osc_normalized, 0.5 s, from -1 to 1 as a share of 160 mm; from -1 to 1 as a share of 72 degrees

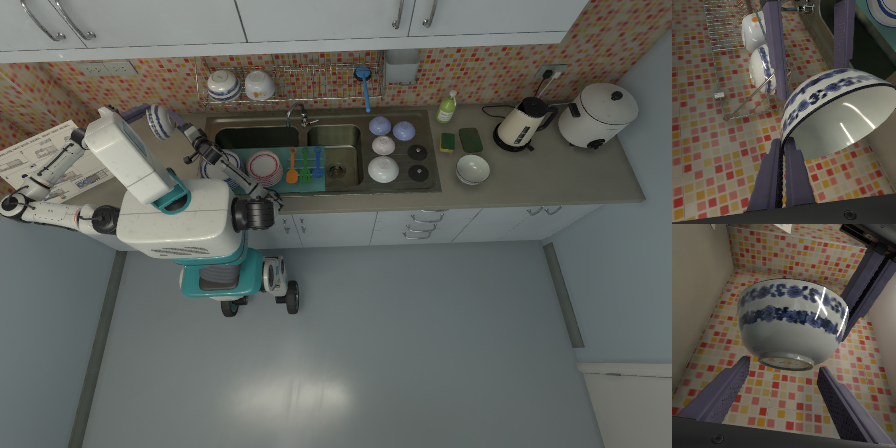R 561 169 279, 73 69 1, 0 -1 100, 87. L 563 250 352, 79 -54 -30, -23 19 -95, 5. Base. Camera -401 -489 1350, 39 0 -92, -4 -100 -2

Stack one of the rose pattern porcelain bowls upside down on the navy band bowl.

[-0.004, 0.026, 0.001, 0.000, 0.000, 0.000, 0.27, 0.000, 0.000, 0.000, 0.000, 0.000, 0.000, 1.00, 0.000, 0.000, 0.000]
